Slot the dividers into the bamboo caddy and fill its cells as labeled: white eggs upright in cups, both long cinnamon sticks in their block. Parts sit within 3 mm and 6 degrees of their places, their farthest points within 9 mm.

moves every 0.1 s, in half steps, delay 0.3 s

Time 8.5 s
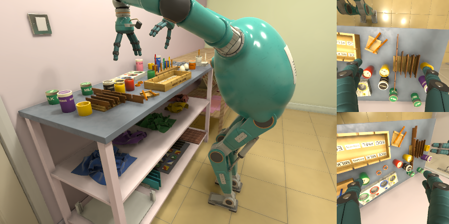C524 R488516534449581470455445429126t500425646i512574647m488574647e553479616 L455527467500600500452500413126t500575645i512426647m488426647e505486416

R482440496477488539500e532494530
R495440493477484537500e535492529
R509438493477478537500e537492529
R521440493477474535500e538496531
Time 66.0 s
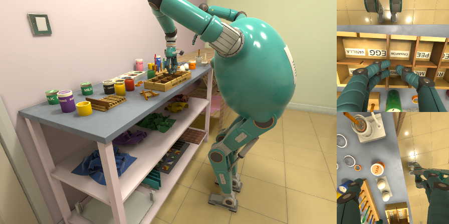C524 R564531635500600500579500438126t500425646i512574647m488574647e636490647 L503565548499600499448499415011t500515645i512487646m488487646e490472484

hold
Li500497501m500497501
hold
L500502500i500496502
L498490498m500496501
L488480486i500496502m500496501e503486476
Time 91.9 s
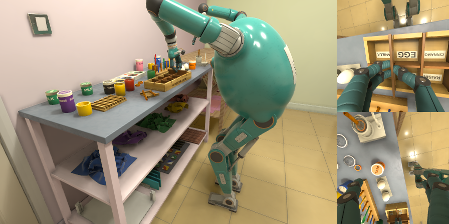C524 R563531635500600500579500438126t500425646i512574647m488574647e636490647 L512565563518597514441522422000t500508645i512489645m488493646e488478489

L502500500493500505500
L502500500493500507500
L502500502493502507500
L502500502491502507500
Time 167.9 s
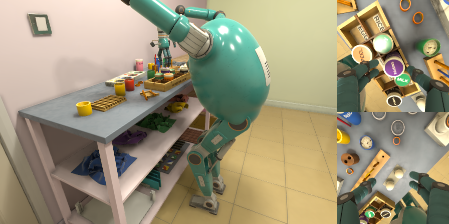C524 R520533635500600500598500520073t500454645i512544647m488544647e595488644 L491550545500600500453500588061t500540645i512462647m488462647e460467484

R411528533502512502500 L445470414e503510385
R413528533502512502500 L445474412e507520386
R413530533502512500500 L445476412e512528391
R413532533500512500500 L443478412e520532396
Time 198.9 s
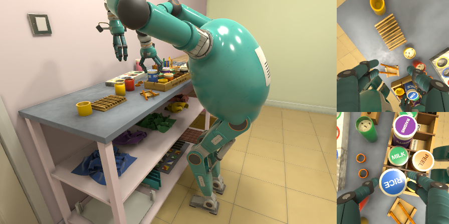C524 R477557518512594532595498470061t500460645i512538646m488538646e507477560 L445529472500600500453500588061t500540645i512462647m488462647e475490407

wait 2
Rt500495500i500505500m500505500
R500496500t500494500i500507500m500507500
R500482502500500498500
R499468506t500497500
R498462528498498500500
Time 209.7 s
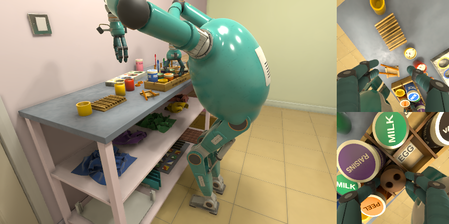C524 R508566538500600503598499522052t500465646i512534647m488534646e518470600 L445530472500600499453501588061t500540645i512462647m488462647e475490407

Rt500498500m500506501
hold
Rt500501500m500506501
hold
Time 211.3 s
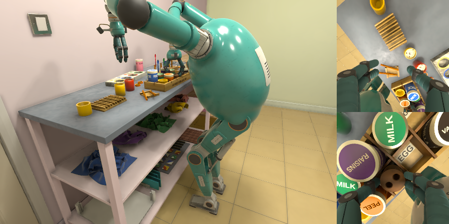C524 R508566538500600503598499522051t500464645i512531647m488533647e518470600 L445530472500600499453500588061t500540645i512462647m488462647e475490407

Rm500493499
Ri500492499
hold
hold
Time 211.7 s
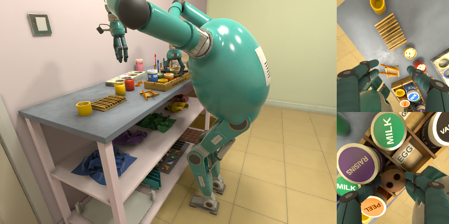C524 R508566538500600503598499519049t500467645i512532647m488533646e518470601 L445530472500600499453500588061t500540645i512462647m488462647e475490407

Rt500504499i500496499m500497499
Rt500501500i500501500m500501500
Rt500499500i500502500m500502500
Rt500497500i500503500m500503500
Rt500496500i500504500m500504500
Rt500496500i500504500
Rt500497500i500504500m500502500
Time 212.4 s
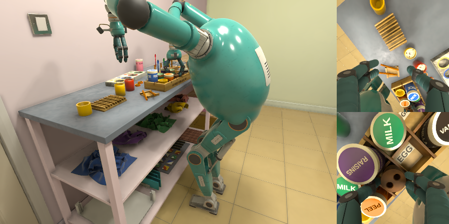C524 R508566538500600503598499519052t500465645i512533647m488535646e518470601 L445530472500600499453500588061t500540645i512462647m488462647e475490407

hold
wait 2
L500488500
L500474500
L500470500
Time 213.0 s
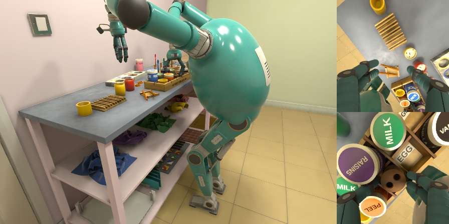C524 R508566538500600503598499519060t500461645i512538647m488538646e518470601 L445530472500600499453500588061t500540645i512462647m488462647e475490407

L500474500
L500486500
hold
L500500500
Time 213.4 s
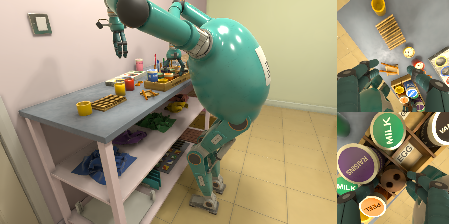C524 R508566538500600503598499519060t500461645i512538647m488538646e518470601 L445526472500600500453500588061t500540645i512462647m488462647e474489408

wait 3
L498502500
L494502497502500500500
L493502495502500498500
L491502495
L487504494502500498500
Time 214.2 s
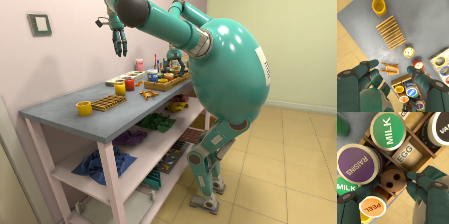C524 R508566538500600503598499519060t500461645i512538647m488538646e518470601 L445524472500600499453500588061t500540645i512462647m488462647e474488408

L485504492
L483504488502500498500
L481504488502500498500
L480504485e501510494
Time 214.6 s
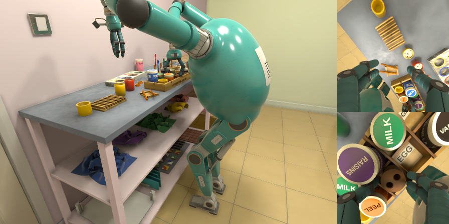C524 R508566538500600503598499519060t500461645i512538647m488538646e518470601 L442525471501600501453499588061t500540645i512462647m488462647e474489408

L478506483502500498500e501510494
L476506481e503508492
L477504479502498500500e505504493
L477506477502498500500e505504493
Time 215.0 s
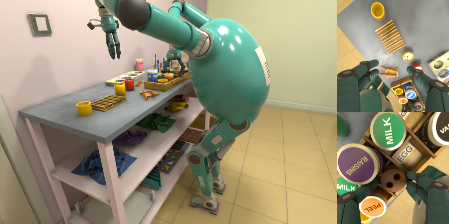C524 R508566538500600503598499519060t500461645i512538647m488538646e518470601 L438526468503600503453499588061t500540645i512462647m488462647e474490407

L477504475e505504495
L477504473502500500500
L475504473
L478504471
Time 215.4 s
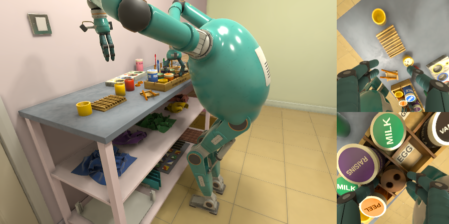C524 R508566538500600503598499519060t500461645i512538647m488538646e519470601 L433527463503600505452497588061t500540645i512462647m488462647e475491406

L480504469
L480502469
L480500471498502502500e506494501
L479500473e508492503
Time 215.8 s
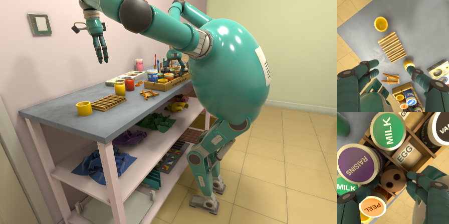C524 R508566538500600503598499519060t500461645i512538647m488538646e518470601 L428528457503600506452497588061t500540645i512462647m488462647e476492405

L481500473498502502500e508492503
R502502500 L483502474e507494505
L485500474498502502500e508492503
L483496474e506492503
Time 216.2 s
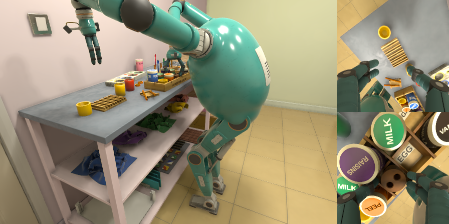C524 R508566538500600503598499519060t500461645i512538647m488538646e519470601 L423528451502600505453497588061t500540645i512462647m488462647e477491404

L483490474498504504500e506486503
L486496480e504490502
L490500487498502502500e499494504
L491500489496502501500e499496504
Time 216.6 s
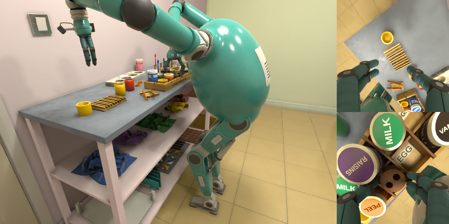C524 R508566538500600503598499519060t500461645i512538647m488538646e519470601 L420527446501600503454498589061t500540645i512462647m488462647e478490404

L493498489e500496502
L495498491e500496502
L495500493500502500500e500496502
L497502496e500498502
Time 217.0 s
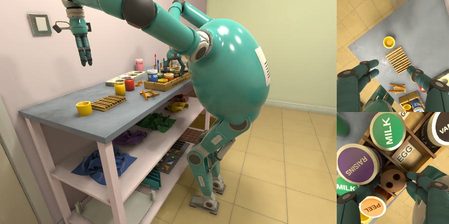C524 R508566538500600503598499519060t500461645i512538647m488538646e518470601 L418527443500600501456500590061t500540645i512462647m488462647e479489405

L498498498e500500500
hold
hold
hold
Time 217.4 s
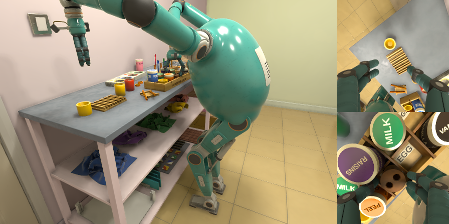C524 R508566538500600503598499519060t500461645i512538647m488538646e519470601 L417527441500600500457500590061t500540645i512462647m488462647e479488405

R500482502 L497516496t500504500i500496500m500496500
R501460504 L493534491t500507500i500493500m500493500
R502444514 L490554487498500500500t500506500i500494500
R507436527 L484572482
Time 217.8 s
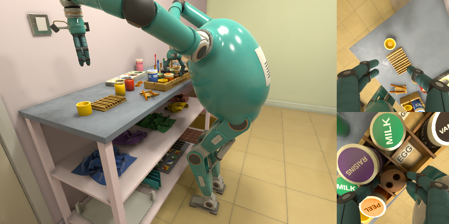C524 R508566539500600503598499519060t500461645i512538647m488538646e519470601 L417527441500600501457499590061t500540645i512462647m488462647e479488405

R512434548 L480584479
R516438565 L480588479
R520448581498500498500e583496575 L482586480
R520456591 L486578482
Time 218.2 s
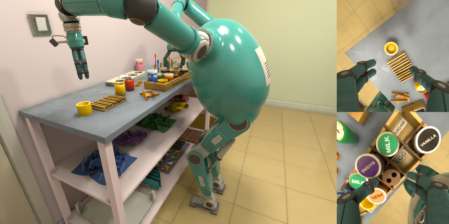C524 R509553543500600503598500519060t500461645i512538647m488538646e526466607 L414540438501600500457501590073t500546645i512456647m488455647e480487405

R524464596 L491558491
R523470600 L495536495
R523474602 L498516498
R525478604500502498500e602534550 L500506500
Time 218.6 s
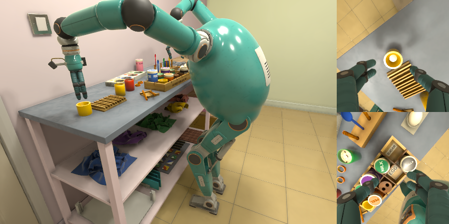C524 R513543559500600502598500519060t500461645i512538647m488538646e544465623 L410557434501600500457500590073t500546645i512455647m488455647e478491405

R525480604e604536542
R523480602500500500500e595540530
R523480604
R525480604500500498500
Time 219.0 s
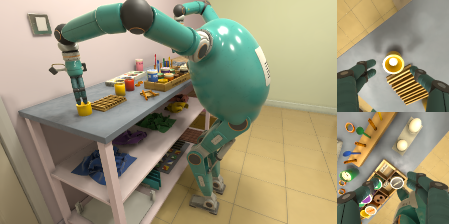C524 R519536584500600501598500519060t500461645i512538647m488538646e567472637 L410562433500600500457500590073t500546645i512455647m488455647e477493404

R525482602
R523484602
R522488598500500500500
R521492589
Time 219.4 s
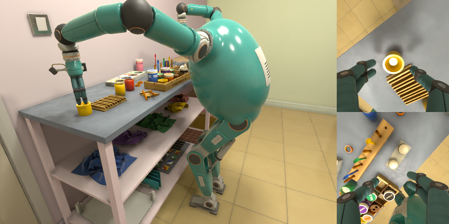C524 R524532607500600500598500519060t500461645i512538647m488538646e587482643 L410562433500600500457500590073t500546645i512455647m488455647e477493404

R516500567
R509508541
R503508521 L500500500
hold
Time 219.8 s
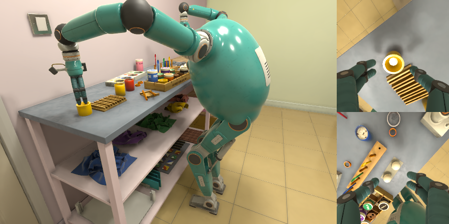C524 R529529627500600499598500519060t500461645i512538647m488538646e599489643 L410562433500600500457500590073t500546645i512455647m488455647e477493404

R500500500
hold
hold
L500508502t500495500i500505500m500505500
L499516504
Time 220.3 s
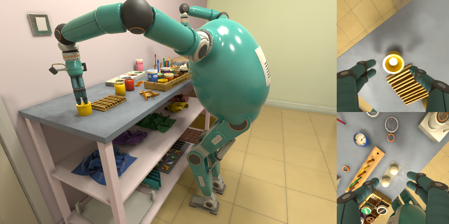C524 R529530631500600500598500519060t500461645i512538647m488538646e601490643 L410562433500600500457500590073t500546645i512455647m488455647e477493404

L500524502t500495500i500505500m500505500
L500526500t500495500i500505500m500505500
L500522500t500495500i500505500m500505500
L500516500t500495500i500505500m500505500
Lt500495500i500505500m500505500
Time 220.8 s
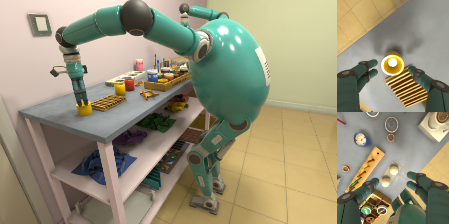C524 R529530631500600500598500519060t500461645i512538647m488538646e601490643 L410565434500600500457500590065t500542645i512460647m488459647e476494404

Lt500495500i500505500m500505500
Lt500495500i500505500m500505500
Lt500501500i500505500m500505500
Lt500497500i500502500m500502500
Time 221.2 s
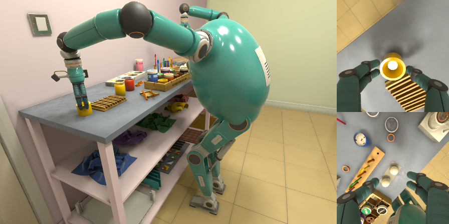C524 R529530631500600500598500519060t500461645i512538647m488538646e601490643 L409568434500600500457500590054t500536645i512465647m488465647e476495404

Lt500492498i500505499m500505499
L500498502t500485497i500508498m500508498
L502482502t500485497i500509498m500509498
L507464509t500485497i500511498m500510498
L525452527m500511498
L542446548
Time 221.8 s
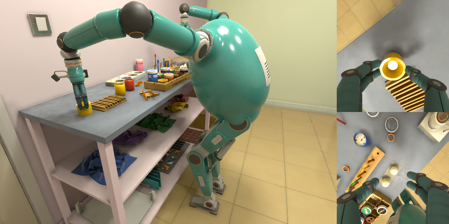C524 R529530631500600500598500519060t500461645i512538647m488538646e601490643 L409568434500600500457500590049t500534645i512468647m488468647e476495404

L556450566500502502500
L563458575
L567466575
L569470577502502498500e506492499
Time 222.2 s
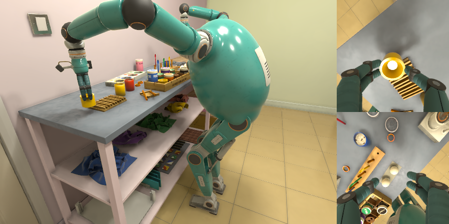C524 R529530631500600500598500519060t500461645i512538647m488538646e601490643 L415559440500600499457500590048t500533645i512468647m488468647e479488405

L568474579e496506498
L566476579500502498500
L561482570
L553484561e442600495
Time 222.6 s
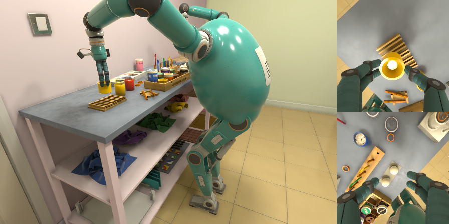C524 R529530631500600500598500519060t500461645i512538647m488538646e601490643 L427552454499600499458501591048t500533645i512468647m488468647e483482406

L551486559502502498500
L558484570
L566482579500502500500
L570480584e427524581
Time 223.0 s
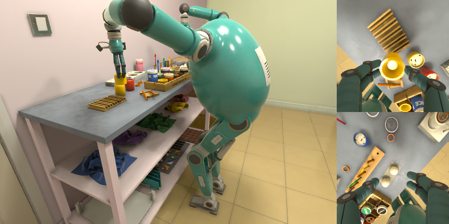C524 R529530631500600500598500519060t500461645i512538647m488538646e601490643 L443547472500600499459501591048t500533645i512468647m488468647e475495405

L570480582500502500500e441488585
L570480580e449474586
L570480580500502498500e455462595
L570480580e465452602
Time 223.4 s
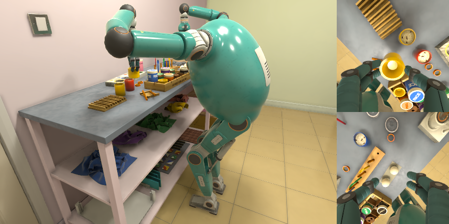C524 R529530631500600500598500519060t500461645i512538647m488538646e601490643 L457543488499600499461500592048t500533645i512468647m488468647e458511419

L570482580e472456607
L570482580502502498500e479458612
L570482580e489462620
L572486582500502500500e494470624
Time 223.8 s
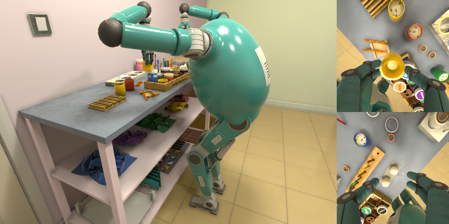C524 R529530631500600500598500519060t500461645i512538647m488538646e601490643 L473539506499600499462501592048t500533645i512468647m488468647e448503440

L572490582e504476626
L570496582e517478615
L570502580502502498500e526484612
L569510577
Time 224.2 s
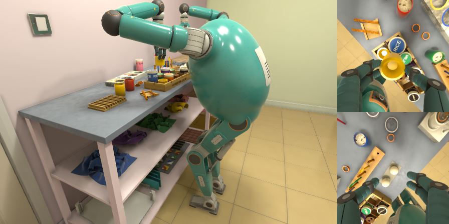C524 R529530631500600500598500519060t500461645i512538647m488538646e601490643 L488536523499600499463501593048t500533645i512468647m488468647e445495467

L565520575502502500500
L556534564
L546548550
L530562532
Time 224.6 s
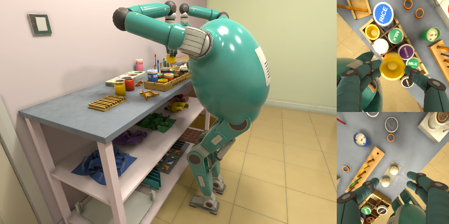C524 R529530631500600500598500519060t500461645i512538647m488538646e601490643 L504536541500600499464501593048t500533645i512468647m488468647e450491492

L516566518500502498500
L505554507
L502538500
L500518498
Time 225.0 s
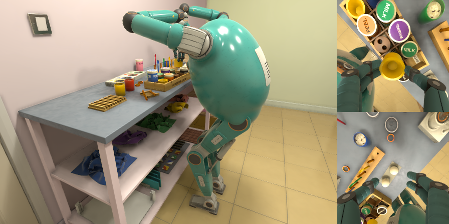C524 R529530631500600500598500519060t500461645i512538647m488538646e601490643 L514547553499600499464501593048t500533645i512468647m488468647e456495508

hold
hold
L500500500
hold
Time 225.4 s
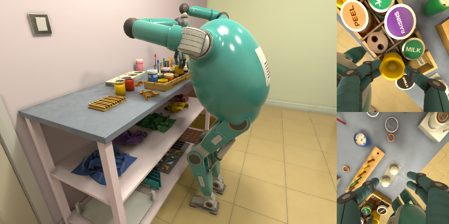C524 R529530631500600500598500519060t500461645i512538647m488538646e601490643 L515556553500600499465501594048t500533645i512468647m488468647e456501509

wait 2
L500500498
L501504496
L500516498
L500530500
L500538500
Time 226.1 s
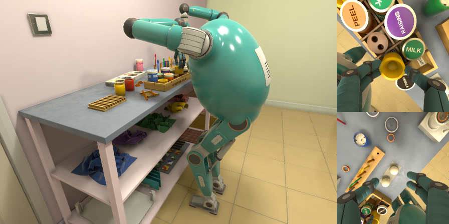C524 R529530631500600500598500519060t500461645i512538647m488538646e601490643 L515556553500600499465501594048t500533645i512468647m488468647e456501509

L500540500
L500532500
L500520500
hold
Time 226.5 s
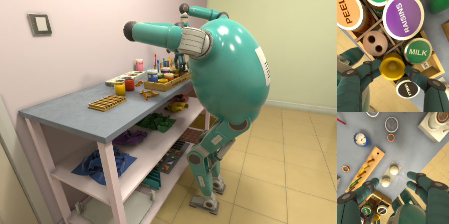C524 R529530631500600500598500519060t500461645i512538647m488538646e601490643 L515563553500600499465501594048t500533645i512468647m488468647e455504509

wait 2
L500504500t500493499i500506499m500506499
Lt500501500i500501500m500501500
Lt500502500i500498500m500498500
Lt500503500i500497500m500497500
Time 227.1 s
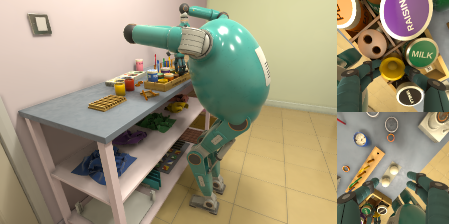C524 R529530631500600500598500519060t500461645i512538647m488538646e601490643 L515566553500600499465501594048t500533645i512468647m488468647e455507510

Lt500503500i500496500m500495500
Lt500505500i500494500m500494500
Lt500506500i500494500m500494500
Li500494500m500494500
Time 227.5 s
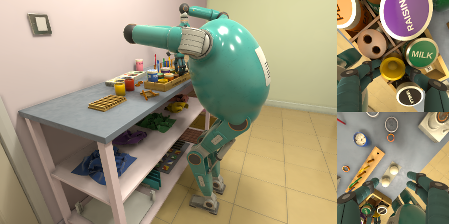C524 R529530631500600500598500519060t500461645i512538647m488538646e601490643 L515566553500600499465501594051t500535645i512466647m488467646e455507510

Lt500505500
L500504500
Lt500504501
hold
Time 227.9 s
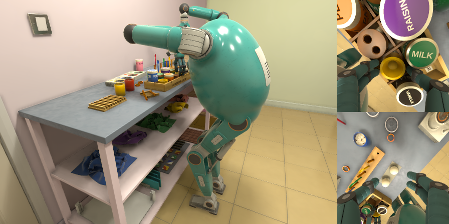C524 R529530631500600500598500519060t500461645i512538647m488538646e601490643 L515566553500600499465501594060t500539645i512461646m488461646e455507510

Lm500498501
Lm500499501
hold
R500494500 Li500501501m500500501
R500480500 Li500502500
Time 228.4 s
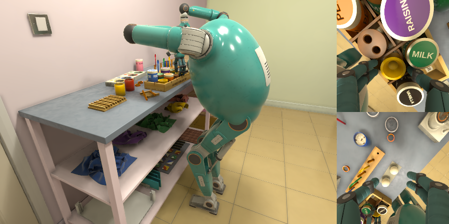C524 R529530631500600500598500519060t500461645i512538647m488538646e601490643 L515566553500600499465501594063t500540645i512460646m488460646e455507510

R500472500
R498472500 Li500502500m500501500
R498480500
R500490502
hold
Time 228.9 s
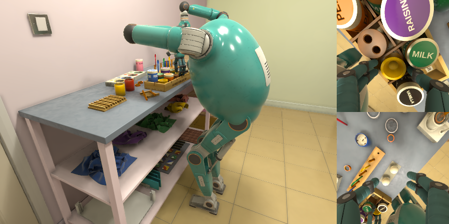C524 R529527631500600500598500519060t500461645i512538647m488538646e601489643 L515566553500600499465501594062t500540645i512460647m488460647e455507510

hold
Lm500502500
R500504500
R498516500
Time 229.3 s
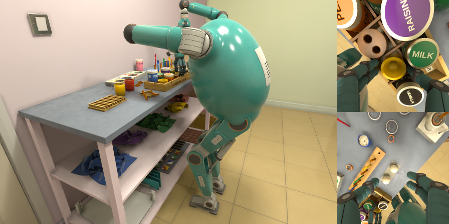C524 R529524631500600500598500519060t500461645i512538647m488538646e600489643 L515566553500600499465501594062t500540646i512461647m488460647e455507510

R498532502
R498536502
R500524502 Lm500503500
Li500501500
hold
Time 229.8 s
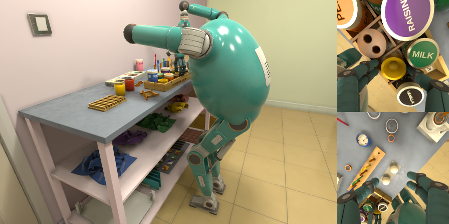C524 R529527631500600500598500519060t500461645i512538647m488538646e600489643 L515566553500600499465501594062t500540646i512461647m488460647e455507510

hold
R482504500500498500500t500493500i500507500m500507500 L498488500
R458508501504498501500 L496470498t500502501
R431512501506496501500 L484452484t500499500m500500499
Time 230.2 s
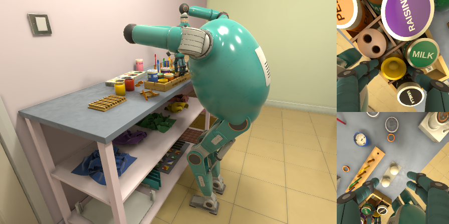C524 R529530631500600500598500519060t500461645i512538647m488538646e601490643 L515566553500600499465501594062t500540646i512461647m488461647e455507510

R411514501508494501500i500502500 L470444468t500498500m500499500
R397518501512492504500 L456446450t500498499
R391518502514490504500 L445450439
R393518502514490504500e403482489 L440456432
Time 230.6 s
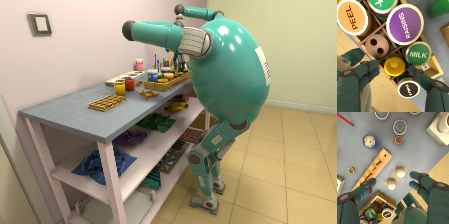C524 R521532632500600502598500521072t500455645i512544647m488544646e593488644 L514560551500600499465501594062t500542646i512462647m488463647e454504507

R393520500514490504500 L437464427
R393518500513490506500 L437468425
R393518502513490506500 L435472425
R393518502513490506500 L435474427
